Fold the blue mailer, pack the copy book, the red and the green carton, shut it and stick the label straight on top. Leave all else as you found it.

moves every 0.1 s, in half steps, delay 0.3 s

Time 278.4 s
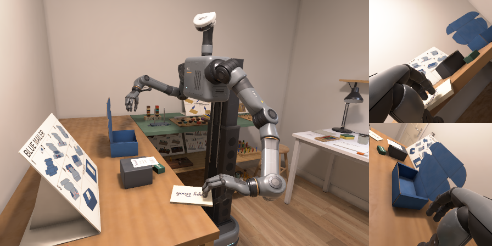C515 R413570599496598482469482407050t517514623i527580625m506580624r487540567e498547666 L526612418430571505571571495042t517482624i526424625m506424624r485424621e595552482

hold
L500500500
Lt500497500i500502500m500503500r500503500
Lt500494500i500504500m500505500r500505500
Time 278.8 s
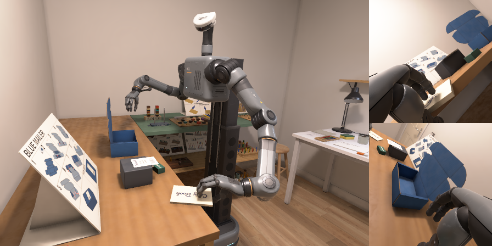C515 R413570599496598482469482407050t517514623i527580625m506580624r487540567e498547666 L522612418430571505571571495042t517482624i526424625m506424624r485424621e594553482

Li500504500r500505500
Lt500495500i500504500m500505500r500505500
Lt500496500i500504500m500505500r500505500
Lt500496500i500504500m500505500r500505500
Lt500495500i500504500m500499500r500505500
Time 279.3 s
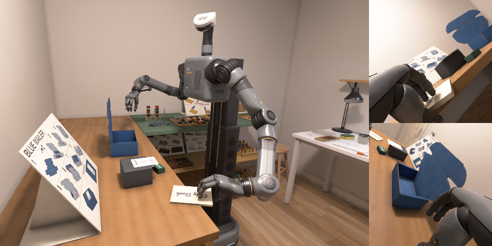C515 R413570599496598482469482407050t517514623i527580625m506580624r487540567e498547666 L522612418430571505571571495033t517478624i526427624m506428624r485428621e594553482

Lt499500500i500504500m500499500r500505500
Li500504500r500505500
Lt500494498i500502499m500503499r500501500
Lt501491498i500502499r500501500
